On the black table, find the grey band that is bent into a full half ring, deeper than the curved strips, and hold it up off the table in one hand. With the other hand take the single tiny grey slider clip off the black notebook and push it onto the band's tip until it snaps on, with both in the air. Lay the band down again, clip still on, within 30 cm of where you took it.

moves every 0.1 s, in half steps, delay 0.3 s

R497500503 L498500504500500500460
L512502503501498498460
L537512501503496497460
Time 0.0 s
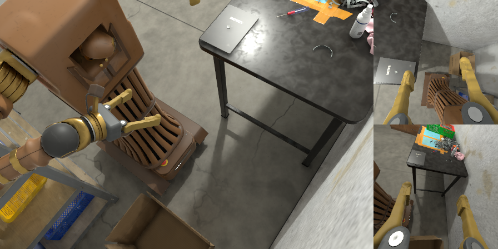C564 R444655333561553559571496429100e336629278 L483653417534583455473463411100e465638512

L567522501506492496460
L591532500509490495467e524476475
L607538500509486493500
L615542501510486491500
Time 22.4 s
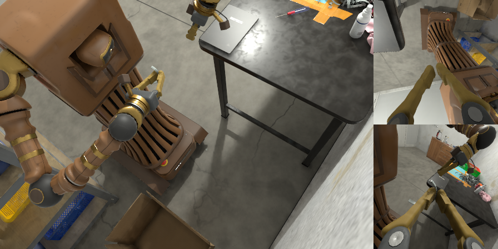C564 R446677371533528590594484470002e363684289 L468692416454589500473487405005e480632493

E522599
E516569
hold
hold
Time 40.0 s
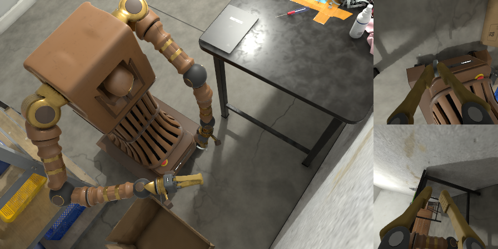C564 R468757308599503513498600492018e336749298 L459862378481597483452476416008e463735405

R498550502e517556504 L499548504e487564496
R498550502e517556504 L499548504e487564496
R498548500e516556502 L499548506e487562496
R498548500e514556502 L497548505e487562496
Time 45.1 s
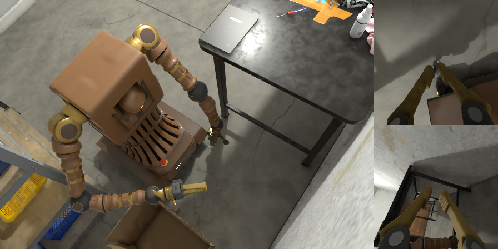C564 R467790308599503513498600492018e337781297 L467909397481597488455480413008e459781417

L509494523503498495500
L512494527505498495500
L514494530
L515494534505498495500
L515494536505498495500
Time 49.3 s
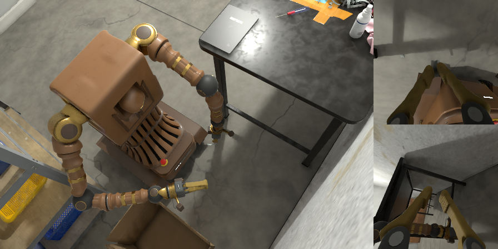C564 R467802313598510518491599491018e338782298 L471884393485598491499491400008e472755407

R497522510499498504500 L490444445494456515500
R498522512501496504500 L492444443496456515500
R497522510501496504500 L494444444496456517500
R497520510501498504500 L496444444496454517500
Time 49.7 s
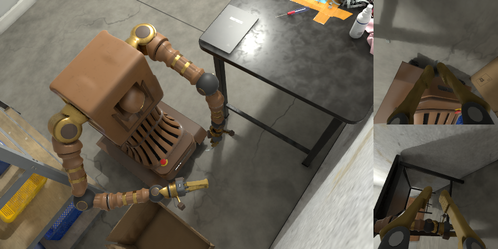C564 R467806315597513520489599491018e339782298 L470875383479596483526489404008e473747404

R497520510499498506500 L498442442494454517500
R500520512499498506500 L500442441494456515500
R499520510 L500442443494456515500
R498522512501496504500 L500442443494456515500
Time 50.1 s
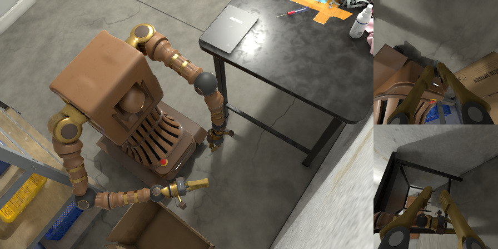C564 R467810316597515521486599491018e339784300 L469866373476594476551491415008e472739400

R498522512501496504500 L502442445496454515500
R498520512499496504500 L502442445496454517500e492478489
R497520510499498506500 L502442447496456517500e493474491
R497520510499498506500 L505442449494456515500e493476493
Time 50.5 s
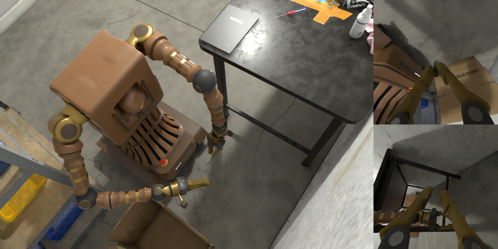C564 R467814318596518523484598491018e340784300 L469856363475591466573495431008e472732399

R497520510 L503442451494456515500e493476493
R499520510501498504500 L504442455494454515500
R500520512501498504500 L504442457494454517500
R499518510499496504500 L502442459496456517500
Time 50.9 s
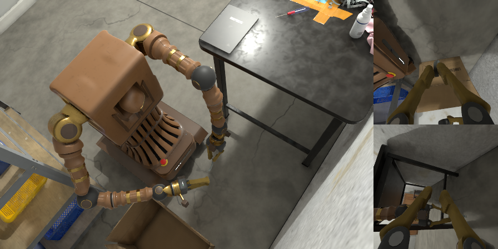C564 R467817320595521524481598490018e342784300 L470846353477588458588501453008e472726398

R497516508 L502442461496456517500
R497514508499498504500 L501442464496456515500
R497512508 L499444468494456515500
R499510508501498504500 L500444470494456515500
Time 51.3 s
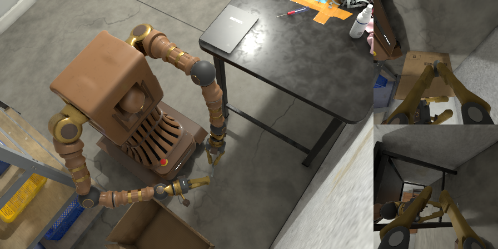C564 R467821321594523526479597490018e343785301 L472837345480585451597509478008e472719399

R499510506 L498444472494456515500
R499508506 L498446474496456515500
R499510506500498502500 L499452478496460515500
R499510506 L497460482498466512500
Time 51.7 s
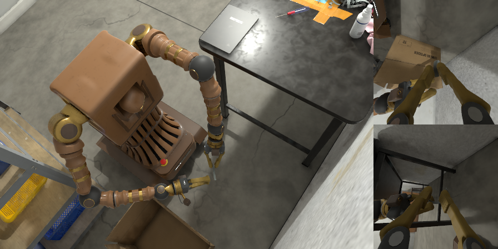C564 R467824323593525527477597490018e343785301 L473827339487582444598518503008e472712400

L497474490
L493488497499490504500
hold
hold
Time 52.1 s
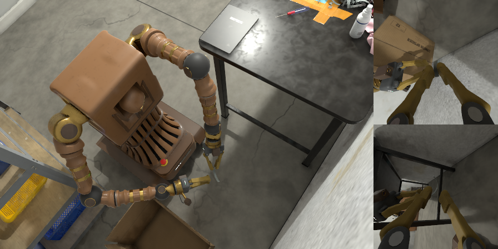C564 R467826324593526528476597490018e344786302 L474820335494580441593526525008e468705398

hold
L492498503
hold
R505498503500498500496e521498503
R515500506500492498500
R523502509501486496500
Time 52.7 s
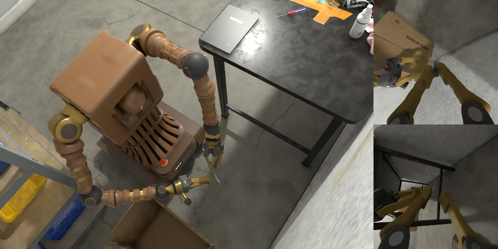C564 R467826324593526528476597490018e344786302 L474819334495580440592527528008e467704398

R530502510503482493500
R530502510503484493500
R528502510501488496500
R526502510
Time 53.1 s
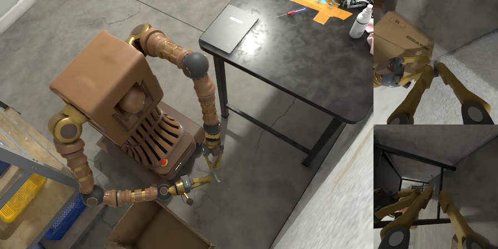C564 R469826324592525531477597489014e347787303 L474819334495580440592527528008e467704398

R522502509
R515502508
hold
R503498504
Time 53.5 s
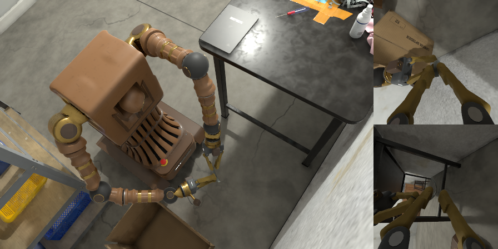C564 R475827326589522539481598489014e353789307 L474819334495580440592527528008e467704398

hold
R498498502500500500486
hold
R498498500
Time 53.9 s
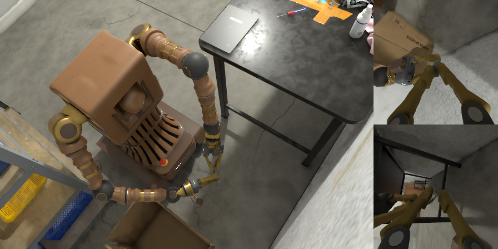C564 R477828327589522539481598489014e355789308 L474819334495580440592527527008e467704398

R498498500
hold
hold
L492498503500500500512
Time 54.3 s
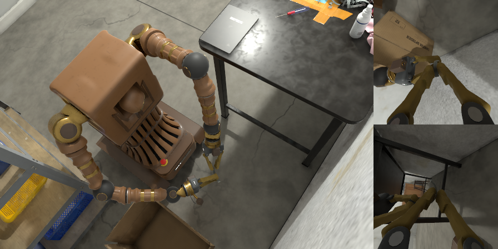C564 R477828327589522539481598489002e355789308 L474819334495580440592527527008e467704398

hold
hold
hold
L493496505
L494488511
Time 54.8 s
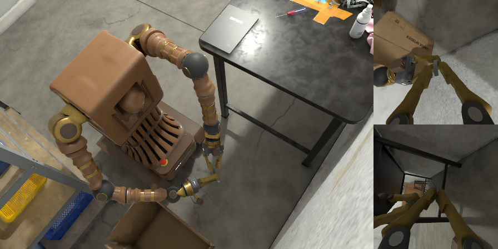C564 R477828327589522539481598489002e355789308 L474819334495580440592527528020e467704397

L499480518
L501476524
L514482530
L531494536
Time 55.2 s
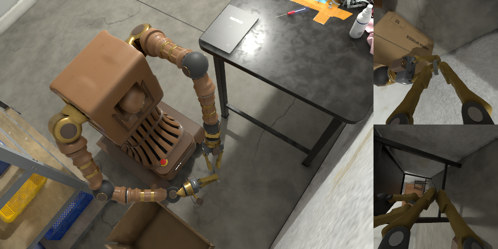C564 R477828327589522539481598489002e355789308 L474818335495580440592527528020e467703398

L543516544502498502506
L548542554507492503500
L543568562510484503500
L536588568514476502500
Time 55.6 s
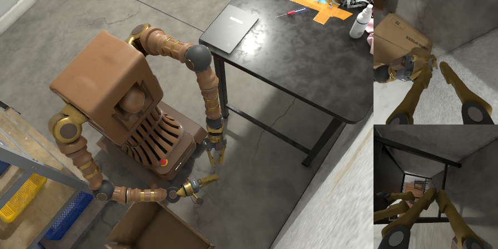C564 R477828327589522539481598489002e355789308 L478815340495580440592527528020e470700402

L530602570516472502500
L528608571518470501500
L529610573521470503500
L529608575521470503500
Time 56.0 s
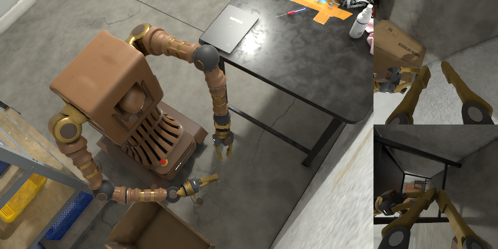C564 R477828327589522539481598489002e355789308 L487827350499583445589526538026e476708407

L527606577520470501500
L522606580518470501500
L516604583518470501500
L511602587518470501500
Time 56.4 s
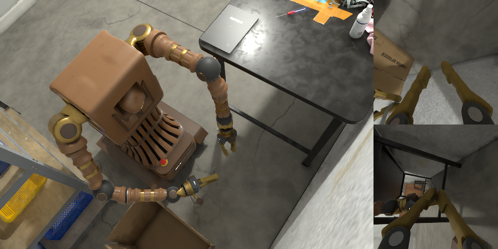C564 R477828327589522539481598489002e355789308 L493846362506589455580522556026e476721404

L503598591518470501500
L493596592518470501500
L486592597518472501500
L478588598518474501500
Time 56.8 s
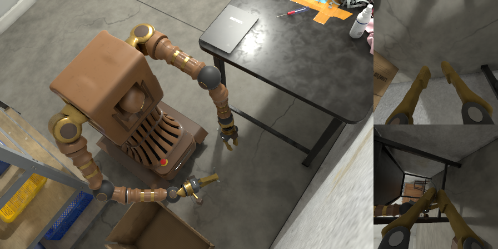C564 R477828327589522539481598489002e355789308 L497864376512594467568516571026e476736405

L470584601518474501500
L464580602516474502500
L460576599514476502500
L457572593512480502500
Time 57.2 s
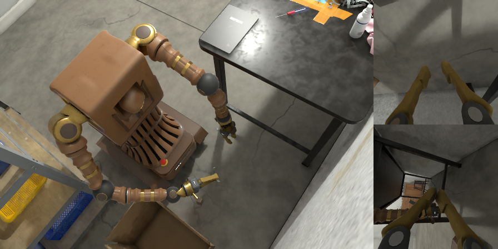C564 R477828327589522539481598489002e355789308 L495881392515597480556509583026e473750406

L455568579510486501500
L457562565e463574526
L457558551504496499500
L460556544
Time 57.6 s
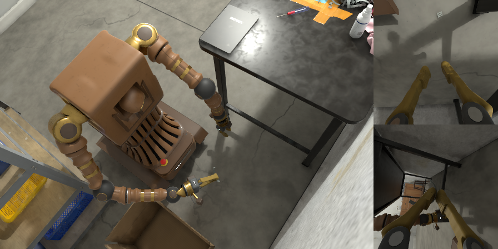C564 R477828327589522539481598489002e355789308 L489894409515598490544502590026e469763409

L459556540
L459556538
L461552536
L464544531
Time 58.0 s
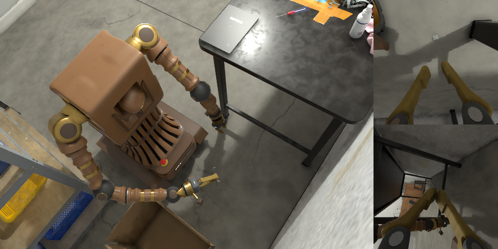C564 R477828327589522539481598489002e355789308 L482905418516599493541500591026e463774412

L473532524
hold
hold
hold
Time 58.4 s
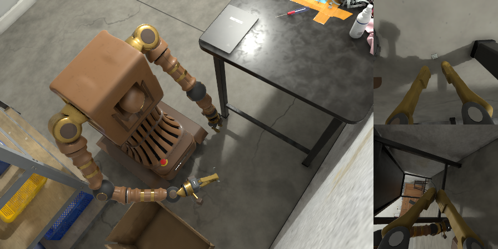C564 R477828327589522539481598489002e355789308 L476914424516599493541500591026e457784418

hold
hold
hold
L494496499
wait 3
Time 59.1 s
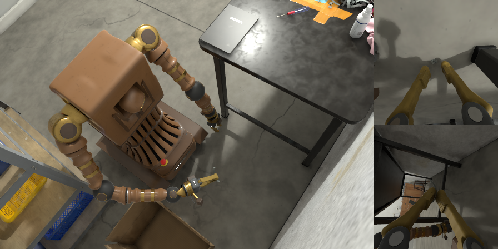C564 R477828327589522539481598489002e355789308 L475915425516598493541500591026e456786420

L498504500500490500494
L500512500500484500500
L500516500498482500500
L498514498498488500500
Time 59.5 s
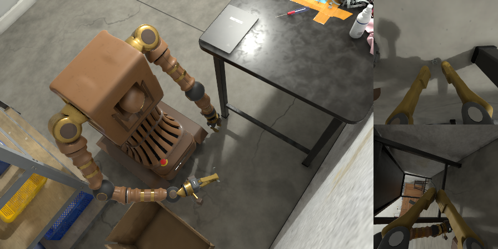C564 R477828327589522539481598489002e355789308 L475915425516598493541500591026e455786420

L496510499
L496508501
L496506501500498500500
L494504501
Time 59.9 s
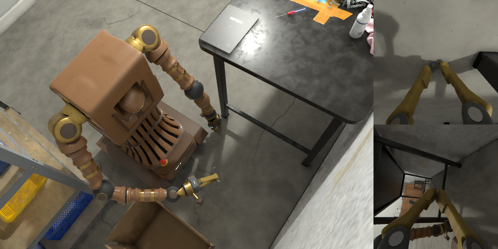C564 R477828327589522539481598489002e355789308 L475919425516599494533500594020e454789423

L496500499
hold
hold
hold
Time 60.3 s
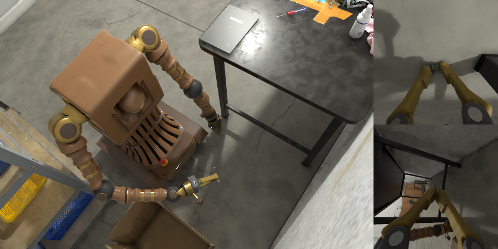C564 R477828327589522539481598489002e355789308 L475920425516599494532500595019e453791426

L496496499500500500490
hold
hold
L494496501498500500497
hold
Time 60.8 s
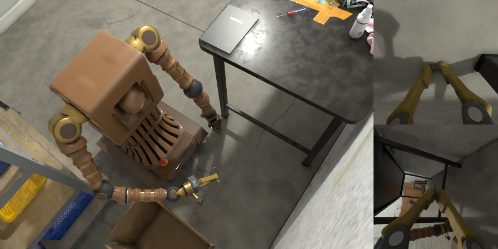C564 R477828327589522539481598489002e355789309 L475920425516599495532500595011e453791426

hold
hold
hold
hold
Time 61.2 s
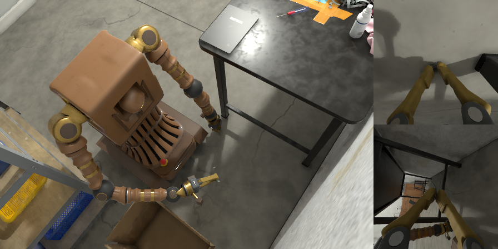C564 R477828327589522539481598489002e355789308 L475920424516599494532501595010e453791427

hold
L494492501
L494486501
L494480499
L496476499
L498472498
L498470498
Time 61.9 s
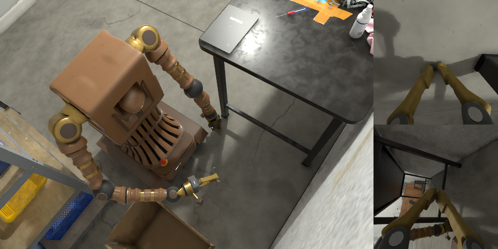C564 R477828327589522539481598489002e355789308 L475920425516599494532501595010e453791426

L498476500
hold
L496494501502500500500
hold
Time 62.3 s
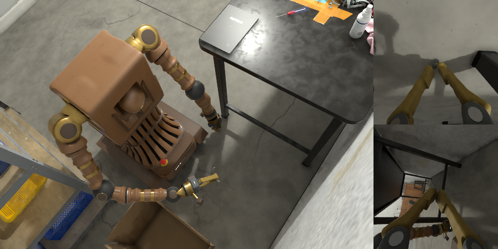C564 R477828327589522539481598489002e355789308 L475916425516599494532501595010e456787421

hold
L498496500
hold
hold
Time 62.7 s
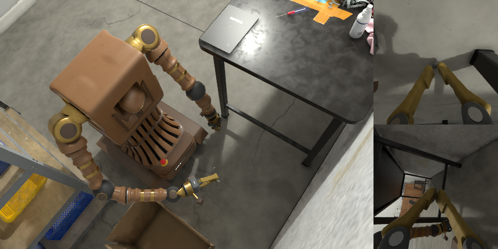C564 R477828327589522539481598489002e355789308 L475915425516599494532500595010e456785420

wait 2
L496508501
L496520501
L494524501
L494518501
L496512501
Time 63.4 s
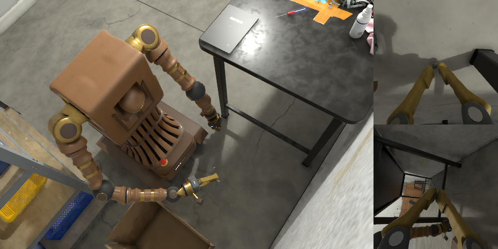C564 R477828327589522539481598489002e355789308 L475916425516599495532500595010e455787421

L496508501498500500507
L496506501
hold
hold
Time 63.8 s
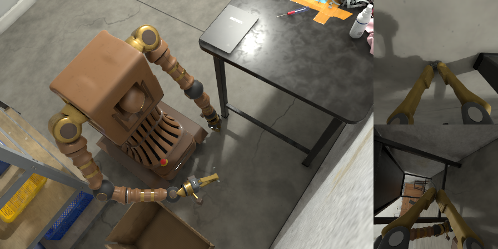C564 R477828327589522539481598489002e355789308 L475919425516599495532500595010e453790425

hold
hold
L496498503500502498492
hold
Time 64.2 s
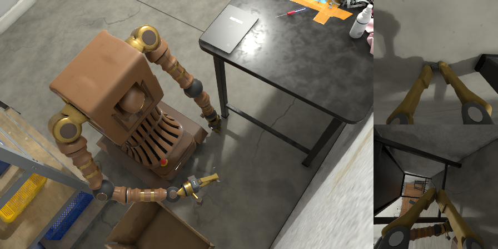C564 R477828327589522539481598489002e355789309 L475920425515599494532501595016e453791427

hold
L494498499
L494498499500500500500
L494498499500500500497
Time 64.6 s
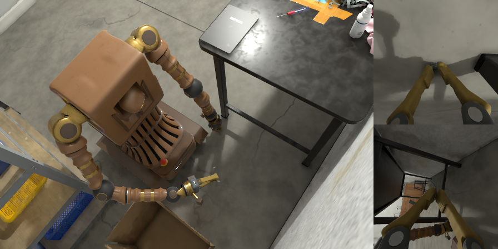C564 R477828327589522539481598489002e355789309 L476921425516599494532500595011e453791427

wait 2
L494494499
L494488499
L493482497
L496474499
L498468498
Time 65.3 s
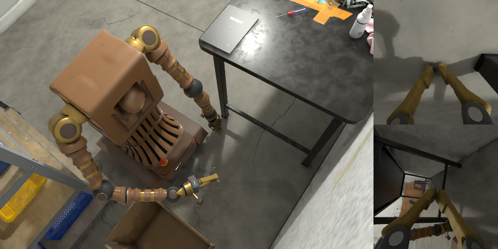C564 R477828327589522539481598489002e355789308 L476921425516599495532500595011e453791427

L496466501
L498474500
hold
hold
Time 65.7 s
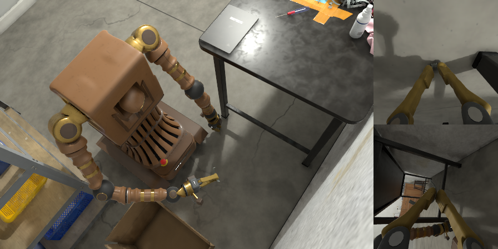C564 R477828327589522539481598489002e355789308 L476918425516599494532500595011e455788423

hold
hold
R498494500 L498494500
R498490500e513496508 L498490500e494500501
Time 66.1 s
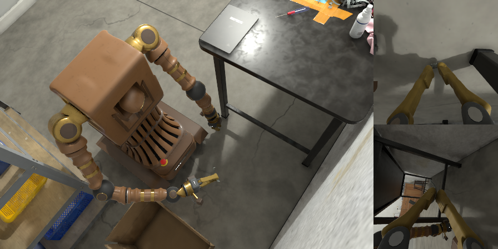C564 R477828327589522539481598489002e355789308 L476915425516599494532500595011e457785420

R498482500e515488508 L496482501e492492501
R498472500e516476510 L496472499e493482505
R498462502e516466510 L496462501e497470508
R498454502e516458510 L496452499e499460510
R498444502e515450508 L496444499e503452508
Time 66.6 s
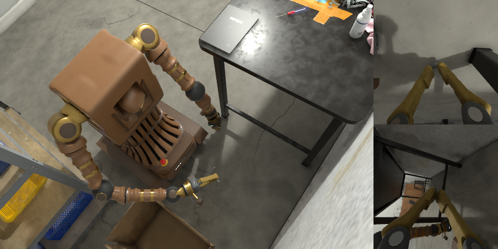C564 R477826327589522539481598489002e355788308 L476913425516599494532500595011e456784419

R498436500e514444502 L496436499e507444503
R498432500e512442498 L496430501e508440499
R498436500e514444502 L496436501e504444501
R498438500e515446504 L496438501e503446504
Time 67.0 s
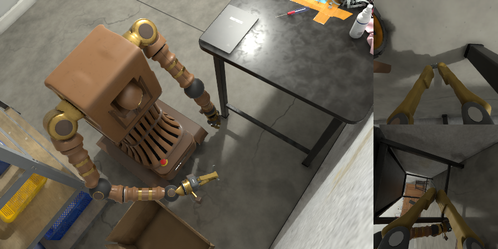C564 R477818327589522539481598489002e355781308 L476905425516599494532500595011e456777419

R498442500e515448508 L496442499e501450508
R498442500e515448508 L496442501e501450510
R498442500e517448508 L496442501e501450510
R498444502e518448510 L496446501e502452512
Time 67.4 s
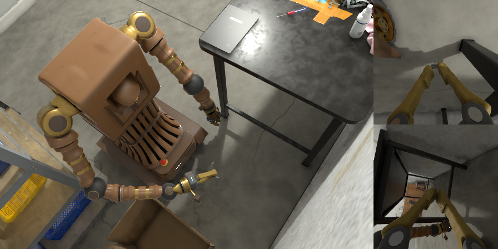C564 R477808327589522539481598489002e355771307 L476895425516599494532500595011e456767417

R498444500e517448508 L496444499e501452510
R498446502e518450510 L496446499e502452512
R498442500e517448508 L496442501e503450508
R498444502e517448508 L496444501e503450510
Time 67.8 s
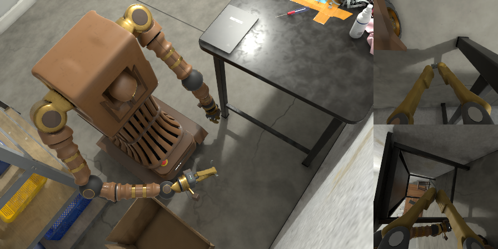C564 R477799327589522539481598489002e355762307 L476885425516599494532500595011e456758417

R498444500e517450508 L496444501e501452510
R498446502e518450510 L496446499e502454512
R498444502e518450510 L496444501e501452510
R498446502e520450509 L494444501e502452512
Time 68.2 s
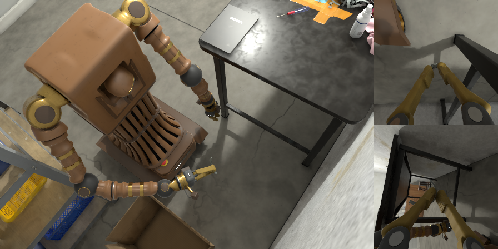C564 R477789327589522539481598489002e354753307 L476876425516599494532500595011e457748417

R498442500e519448507 L494442501e503450510
R498444500e520448509 L496444499e502452512
R498444500e520448509 L496444499e502452512
R498444500e520448509 L496444501e502450512
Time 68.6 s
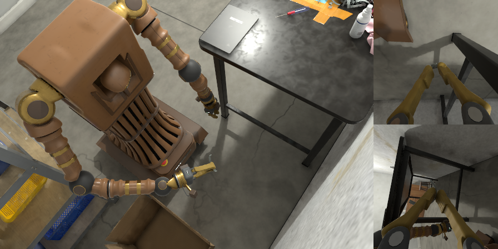C564 R477781327589522539481598489002e354744307 L476867425516599494532500595011e456740417

R496444503e519448507 L494444501e504450512
R496444503e519448507 L494444501e503450510
R498444502e519448507 L496444499e501452510
R498444500e522448509 L496444499e501452510
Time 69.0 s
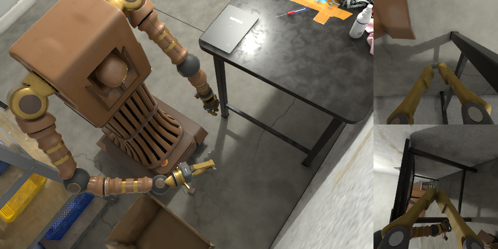C564 R477771327589522539481598489002e354735307 L476858425516599494532500595011e456730417

R498444500e522448509 L496444499e502452512
R498444502e522448509 L494444501e504450512
R498444502e522448509 L494444501e504452512
R498444502e522448509 L494444501e504450512
